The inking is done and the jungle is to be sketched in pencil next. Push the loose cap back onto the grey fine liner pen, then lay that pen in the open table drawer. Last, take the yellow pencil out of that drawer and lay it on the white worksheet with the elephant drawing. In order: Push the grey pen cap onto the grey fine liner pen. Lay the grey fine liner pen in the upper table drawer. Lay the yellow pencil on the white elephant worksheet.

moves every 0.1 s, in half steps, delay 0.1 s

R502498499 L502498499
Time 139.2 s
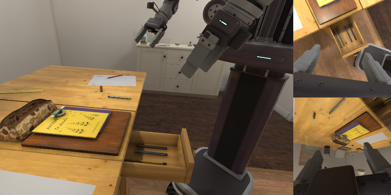C526 R498522447447574458570510430094e553416463 L532524344463590523563506578094e598427356

R503502501 L502502499
R503514501e500516500 L503514501e500516500
R503528501e502532499 L503530501e503532501
R502542499e500544500 L502542499e500542500
R502550499e493550503 L502550499e497546497
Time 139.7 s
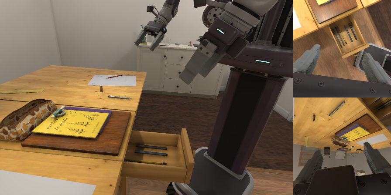C526 R498528447447574458570510430094e552422463 L531530344463590523563506578094e598432356

R502550499e493550503 L504550498e497548499
R503546501e498546501 L502546499e500546500
R504544500e500546500 L503544501e500546500
R504542498e502544499 L503542501e500544500
R502542499e500546500 L502542499e500544500
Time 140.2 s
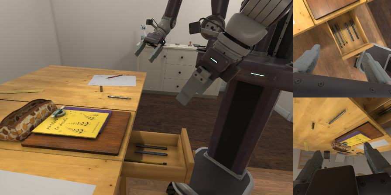C526 R498541447447574458571510430094e551434463 L532543344463590523563506578094e598445356

R503540501e502544499 L502540499e502544499
R503538501e504542498 L503540501e503542501
R502532499e509538496 L503532501e505540502
R502518499e509524496 L502518499e505526502
hold
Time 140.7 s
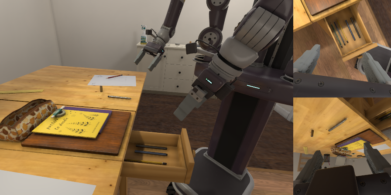C526 R498550447447574458570510430094e553444463 L531553344463590523563506578094e598455356

hold
hold
hold
hold
R496502502506494504460 L496500512501498502460
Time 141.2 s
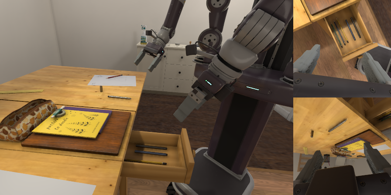C526 R498550447447574458570510430094e553444463 L531553344463590523563506578094e598455356

R488506503515486509460 L487502527502496506460
R477510507528474515460 L473506550505494511460
R469514508538464519474 L461510570506492515472
R463514511543458521500 L456512583507490517500
R461514509546456522500 L453512586507490517500
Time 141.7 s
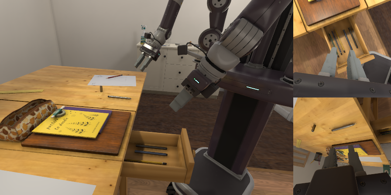C526 R491554448447577463582536456028e550447461 L523555358453585524557509582026e596457362

R459516510548456524500 L453510586507490517500
R459516510548454524500 L453510586507488517500
R460516512549454521500 L455510585507482512500
R461514511548454517500 L454510583507478508500
R461514509549452515500 L454512583507474506500
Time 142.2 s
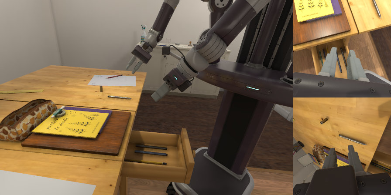C526 R479559451445580475579559514028e546454459 L509559380441578520543510590026e591464374

R459516510549452515500 L454512583507474506500
R459514510550452516500 L454512583506472504500
R463512511547452515500 L455512581506474504500
R464512508545448514500 L457510580505478502500
R466512507539446512500 L461510579504482500500
